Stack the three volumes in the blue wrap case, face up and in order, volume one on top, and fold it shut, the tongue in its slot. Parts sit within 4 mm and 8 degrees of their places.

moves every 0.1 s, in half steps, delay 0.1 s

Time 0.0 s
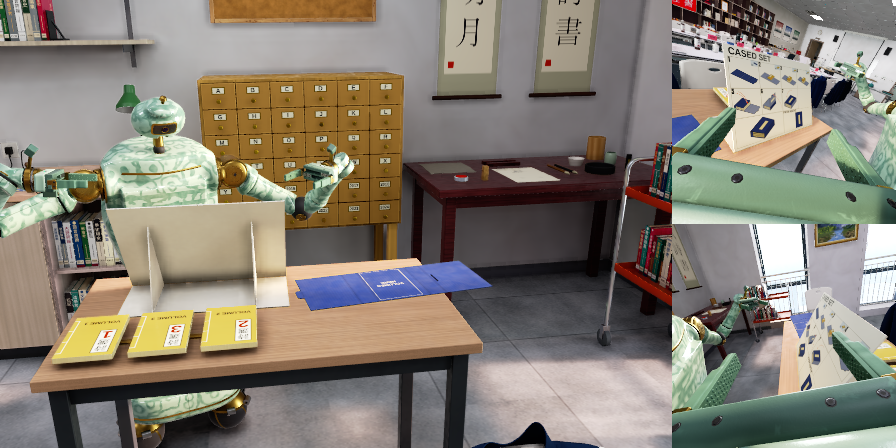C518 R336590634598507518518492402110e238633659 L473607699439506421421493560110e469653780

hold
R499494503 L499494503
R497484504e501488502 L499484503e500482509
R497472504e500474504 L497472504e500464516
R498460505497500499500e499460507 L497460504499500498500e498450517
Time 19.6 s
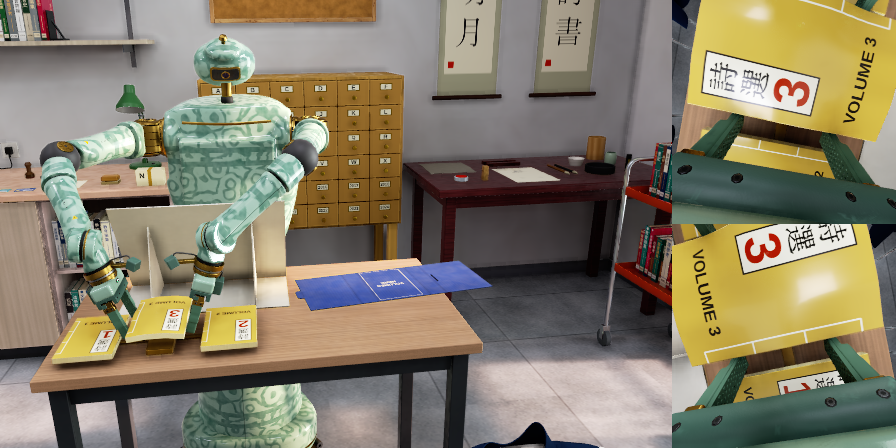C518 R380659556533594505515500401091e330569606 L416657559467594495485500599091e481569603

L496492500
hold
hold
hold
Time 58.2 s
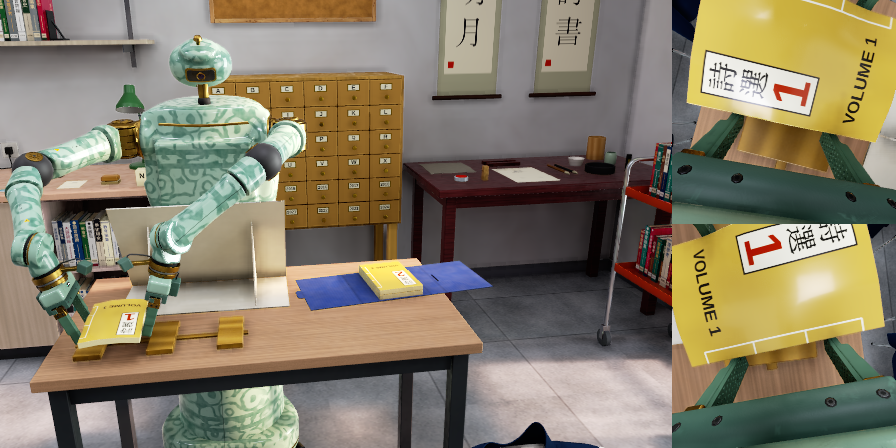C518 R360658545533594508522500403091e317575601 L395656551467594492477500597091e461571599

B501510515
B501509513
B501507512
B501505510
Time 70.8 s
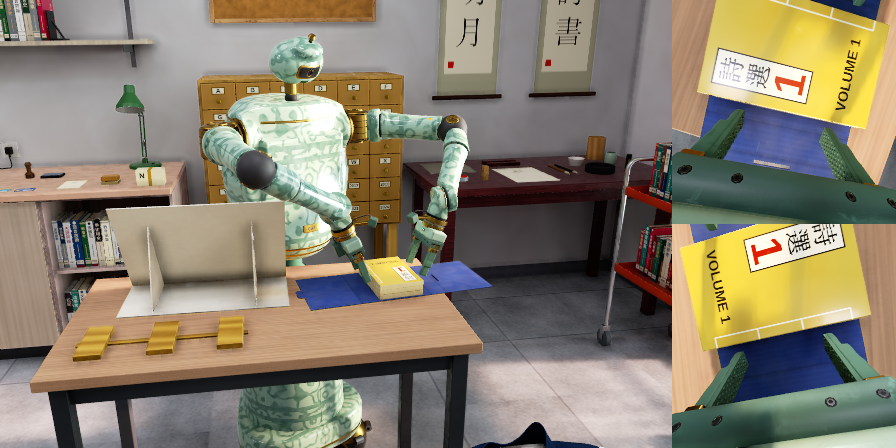C518 R521660630536593510527500404091e455572582 L561659641465593490473500596091e594568706

hold
hold
hold
R496504500498500508500 L497502499498502508500
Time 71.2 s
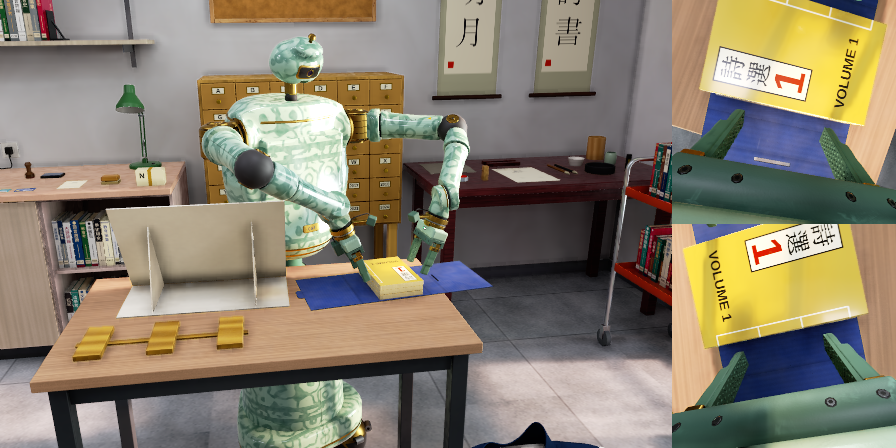C518 R520660630536593510527500404091e455572582 L561659641464593490473500596091e594568706

R492510498495500516500 L495504498495502516500
R486516496493500524500 L496508497494500522500
R485518494492500527500 L495510498493500524500
R489520497494500522500 L495516498494500519500
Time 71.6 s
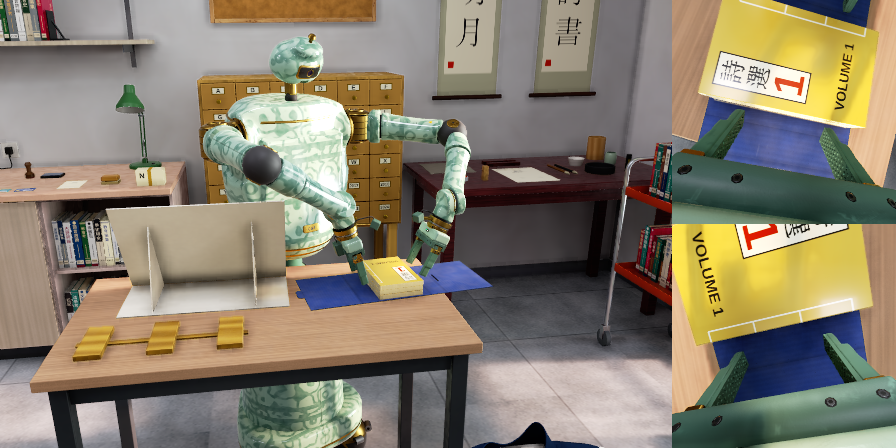C518 R518663629521598506527500404091e461569586 L560660641451586487474500596091e595574709

R496524500497500511500 L493522499497500511500
R498526501498500505500e515512510 L495526498
R500526500e511512508 L496526500
R501520502 L498520501
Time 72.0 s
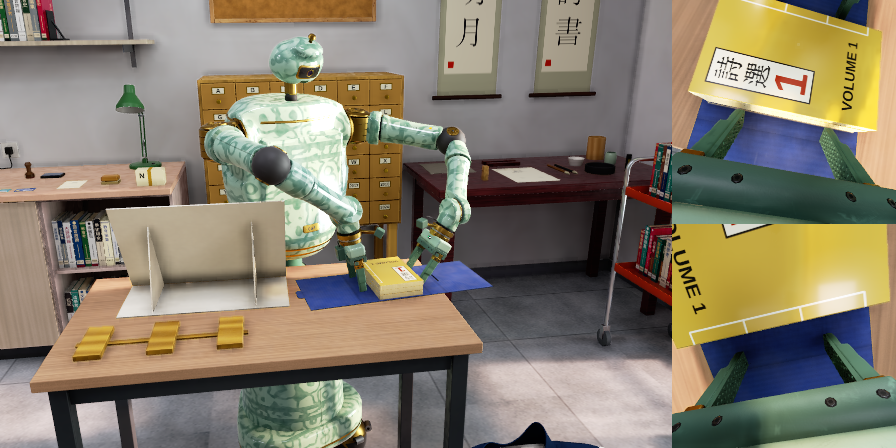C518 R517668629515599504527500404091e465571588 L559666641447584486474500597091e594579708

R501514502 L500514500
R498508501 L500508500
R498508501
R498508501 L500506500
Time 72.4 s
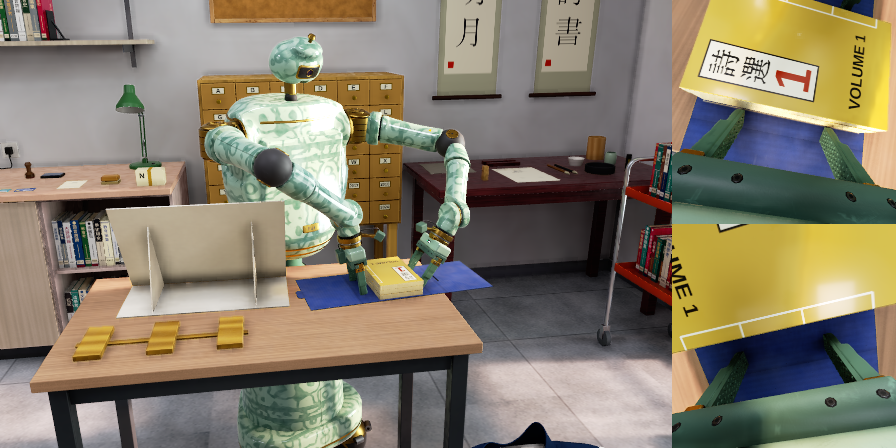C518 R518670629516599503527499404091e465572589 L559667641447584485474501596091e594580708

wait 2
R501508506503502501500 L502504504502502499500
R503508510 L506504506502504499500
R507508517503504501500 L508504511
R510506522502506499500 L512504514503506501500
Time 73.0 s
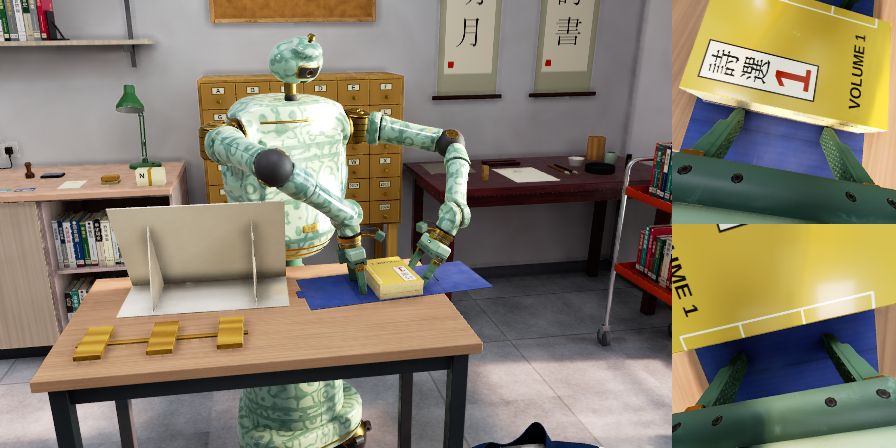C518 R518670630515599503526499403091e466573589 L560667641447584486475501597091e594580708

R512506526502506499500 L513504516503506501500
R511506524503506501500 L512504514502506499500
R509506520 L511504512502504499500
R506506515 L510504510
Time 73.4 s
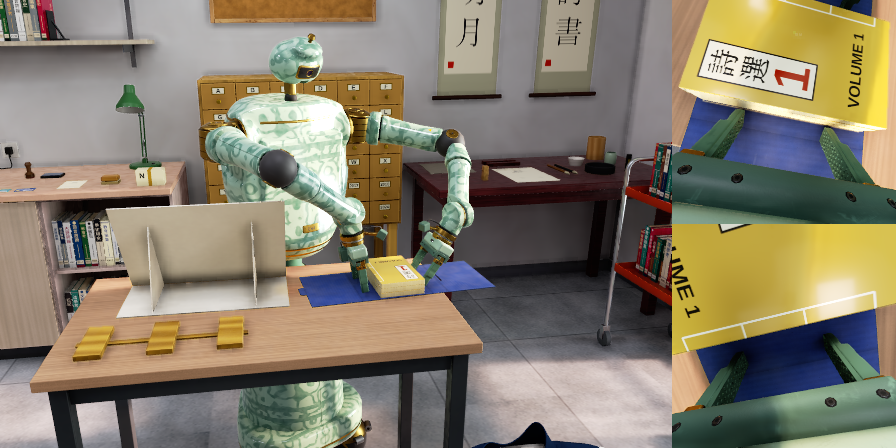C518 R520670633515599502522499402091e469574591 L562667643447584488479501598091e594580709

R504506511504502498500
hold
L501504502502500499500
hold
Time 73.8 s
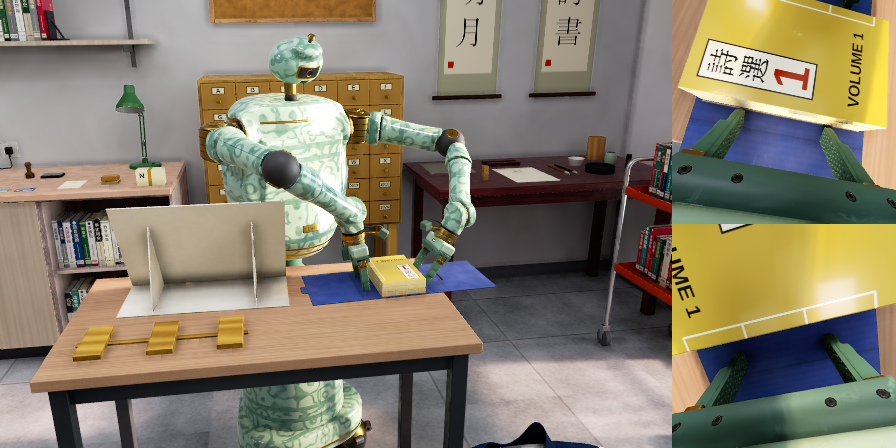C518 R521670635516599502521499402091e470574592 L563667644446584488480501598091e594580710

hold
R503504510503502501500 L503504505502502499500
R506504515 L508504510502504499500
R511504524503504501500 L512504514502506499500
R514504529503508501500 L517504518503506501500
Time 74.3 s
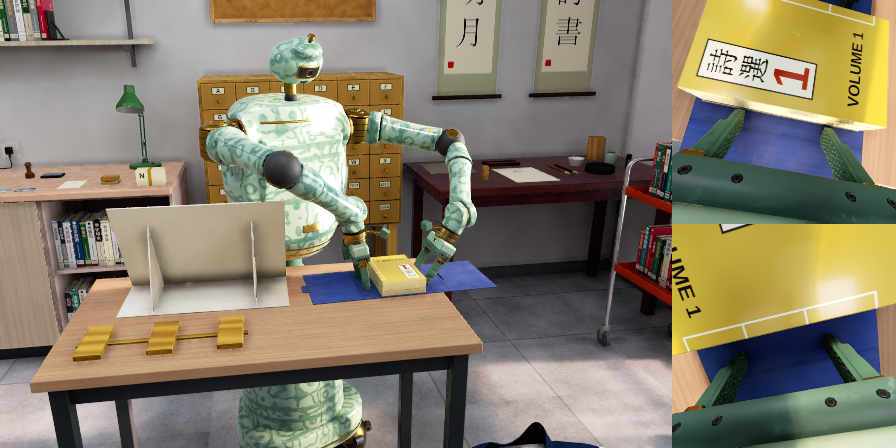C518 R522670637516599502519499402091e470574593 L564667645446584489482501598091e594580710

R516504534503508501500 L518504520503506501500
R516504534504508498500 L518504520502508499500
R516504533504508498500 L518504520502508499500
R516504533503506501500 L518504520502508499500
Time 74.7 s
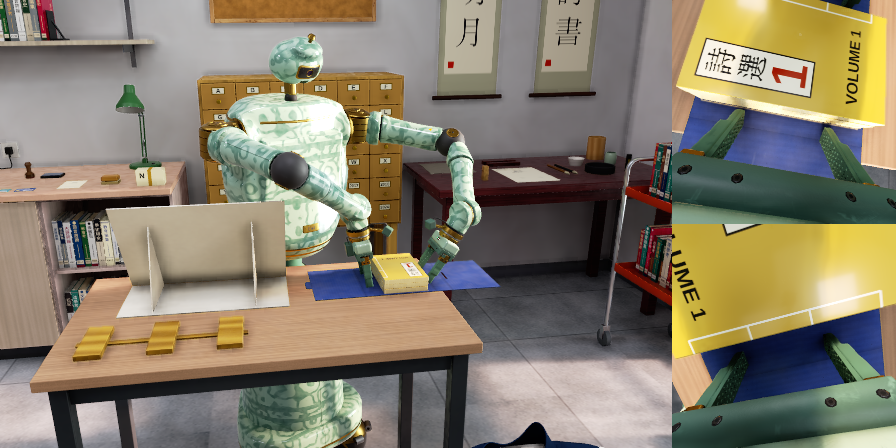C518 R525670643516599501512499401091e475576597 L568667649446584493488501599091e595580711

R516504533503506501500 L519504519502508499500
R516502530504508498500 L519504519502508499500
R513502525504506498500 L515504515502506499500
R509504520503504501500 L511504512502504499500
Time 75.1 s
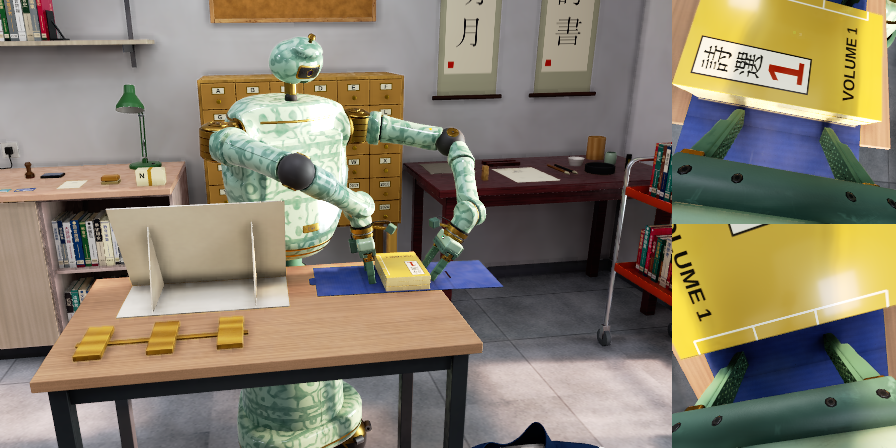C518 R528669648516599500508499400091e478578601 L571667652445583495493501600091e595579712

R505504513
hold
L502504504502500499500
hold
hold
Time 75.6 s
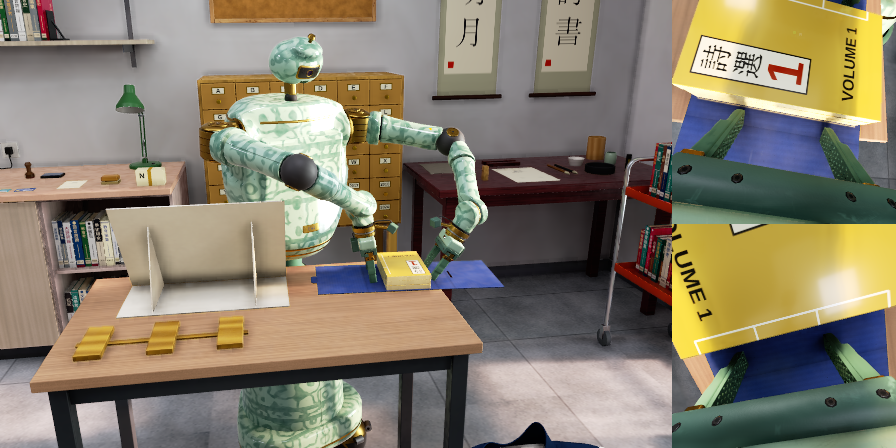C518 R529670650516599500506499400091e480578603 L572667653445583497495501600091e595579713

R499498503 L502500504
R498492501502500499497 L504494503
R492482498502498499500 L509484504502498499500
R481474490501496502496 L520478507500494500500e504480511
R457478476500488504500 L544482514500488500500
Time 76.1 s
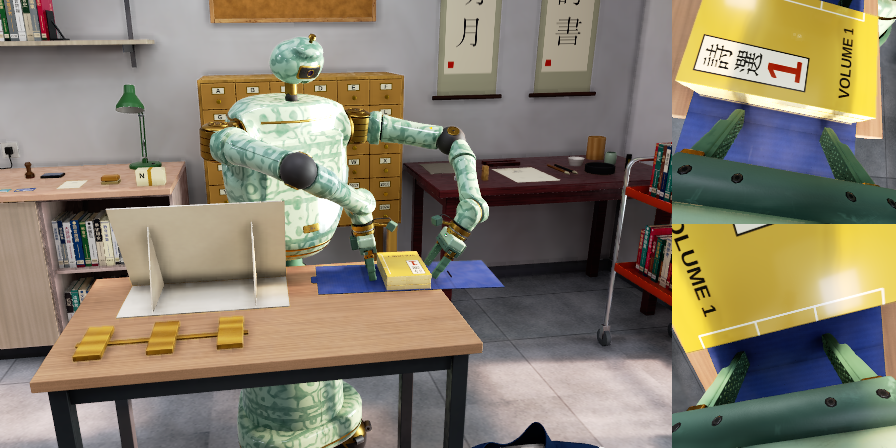C518 R527666649515599501507500400084e478576600 L574665654445584496493500600091e595577714

R436484462498482508494 L569492522501482502500
R422488449497478511500 L584498529501478502500
R416490446498476513494e455460459 L591502532499476503500
R413490445498476513500 L593502533499476503500
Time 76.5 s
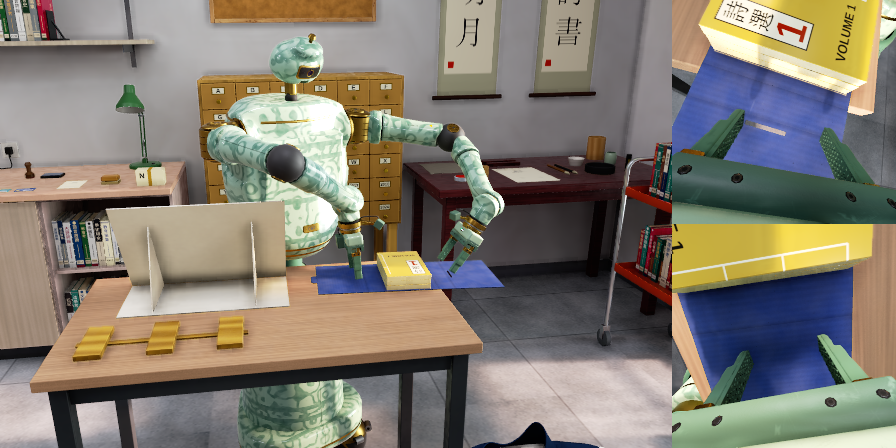C518 R512664640509600501522499403072e470569592 L591664659445583488478500598091e596577720

R417492448498478513500 L590502531499476503500
R435494460497482511500 L570502523501482502500
R453496473498488508500 L545502516500488500500
R476496486498494505500 L522500506500494500500
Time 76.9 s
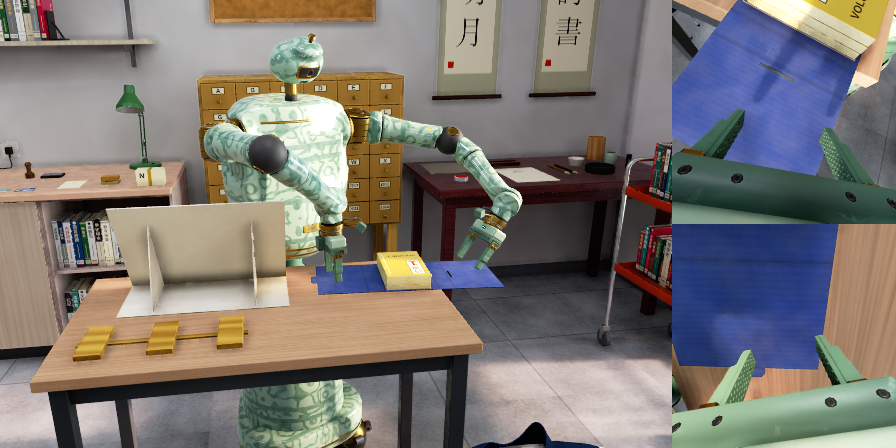C518 R498662631502600500535500406072e462563586 L606664664446582480465500594091e595580721

R491498496499498503497 L508500502
hold
hold
hold
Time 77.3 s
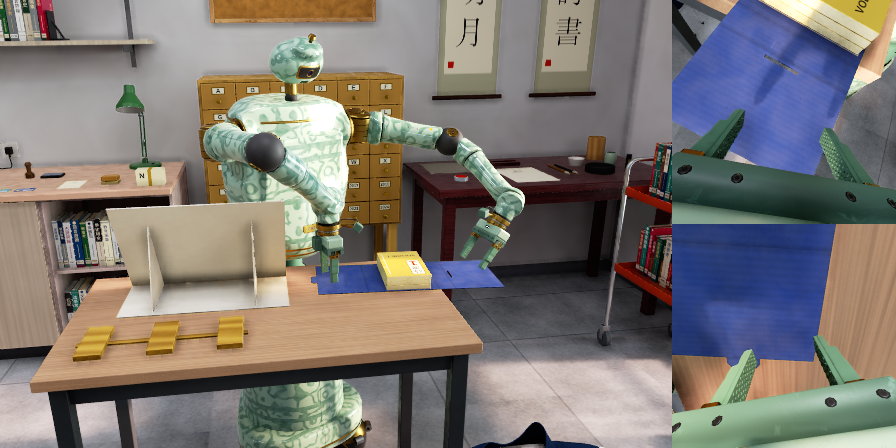C518 R497662630501600500536500407069e461562586 L607664665446582480464500593091e595580721

hold
B500502498
B498508493
B496516486
B495525478
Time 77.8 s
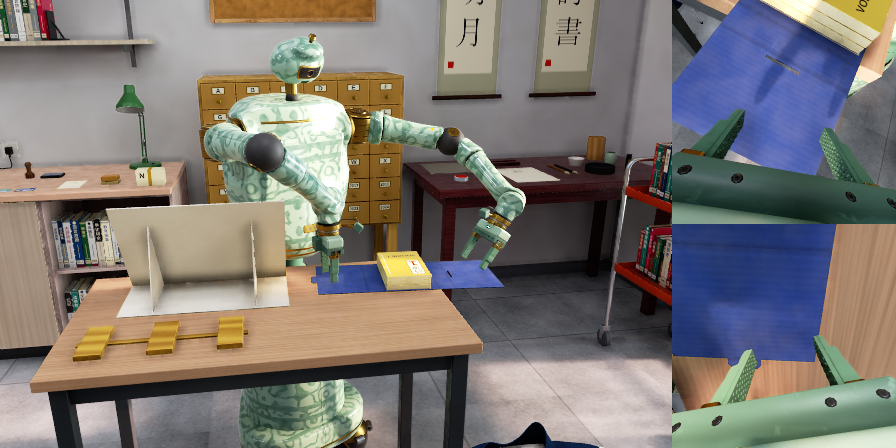C518 R498662632501600500534500406069e461562588 L608664664446582481466500594091e598580720

B494532472
B493538466
B492542463
B492545461
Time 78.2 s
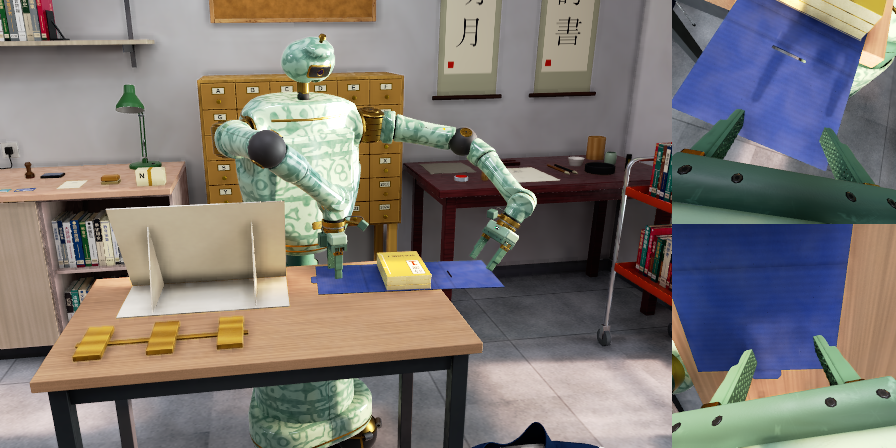C518 R502662640501600500525500403069e461562600 L615664661444582486475500597091e610580719

B492546460
B492544461
B493541464
B494536468
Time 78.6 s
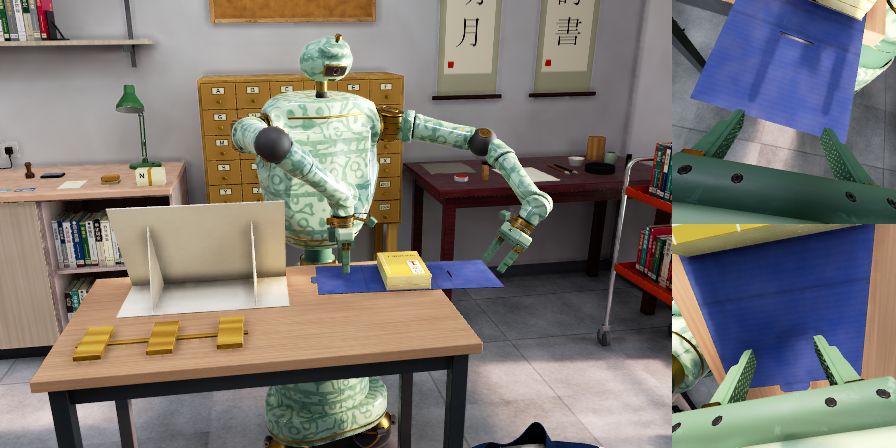C518 R509662649500600500514500401069e463562614 L623664658443582492486500599091e624580715

B494529474
B495522481
B497513489
hold
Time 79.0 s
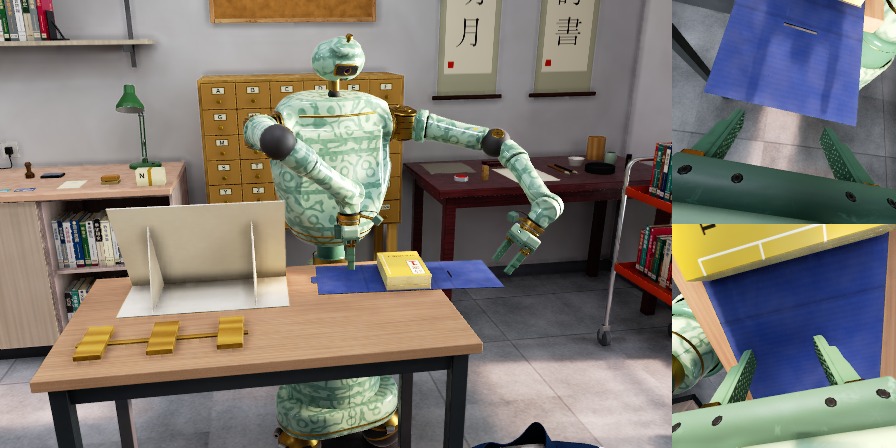C518 R512662654500600500508500400069e465562621 L627664655442582496492500600091e632580712

hold
hold
hold
hold
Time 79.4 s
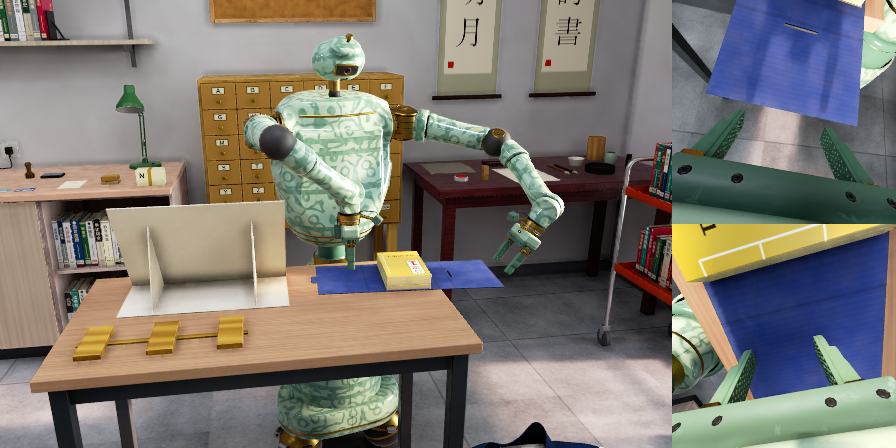C518 R512662654500600500508500400069e465562621 L627664655443582496492500600091e632580712

R490500499
R477500492
R457500485499500503500
R439502481500500504500
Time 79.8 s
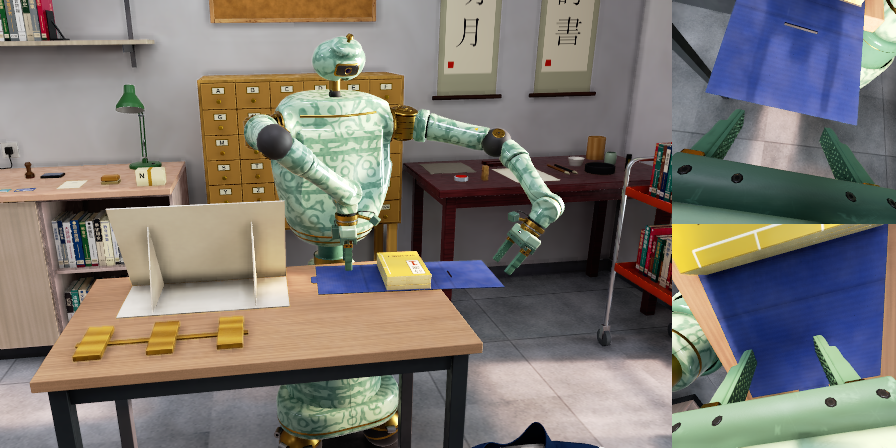C518 R508662652500600500508500400069e461562620 L627664655442582496492500600091e632580712

R426504477500500504500e428502489 L499498503
R419504473500500504497e408516491
R422502474500500504500e404520495
R430502477498500505500e411522501
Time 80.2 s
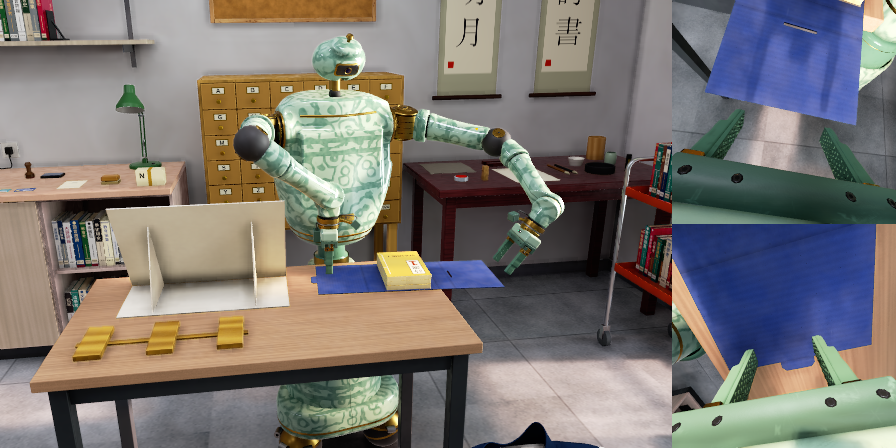C518 R492663647497600500508500400066e443563618 L627664655442582496492500600091e632580713

R450502484e434518504
R470500491e459512504
R486500496
hold
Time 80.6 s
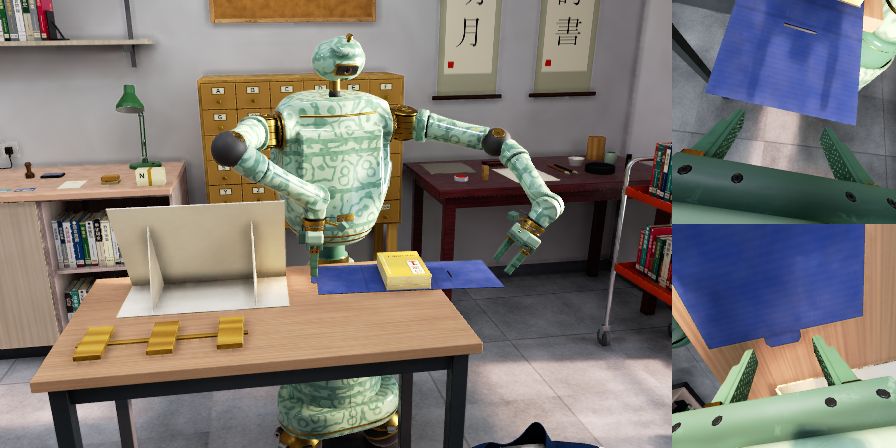C518 R484663644495600499508500400066e434566619 L627664656442582496492500600091e632580713

hold
hold
R498508501 L496508502499500498500
R496516500500500500497 L493520499
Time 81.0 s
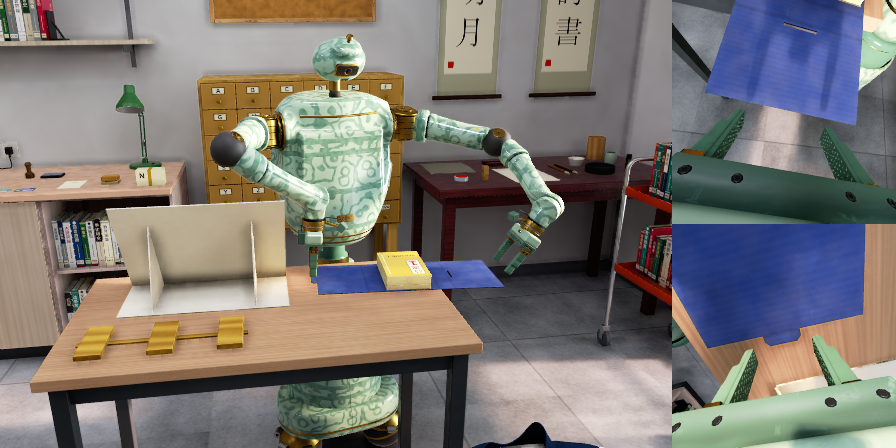C518 R484664644495600499508500400066e433567619 L627665656443582496492500600091e632580713

R496524500 L490528499
R496524502 L490530499
R497520504 L488530500
R498514501 L488526500
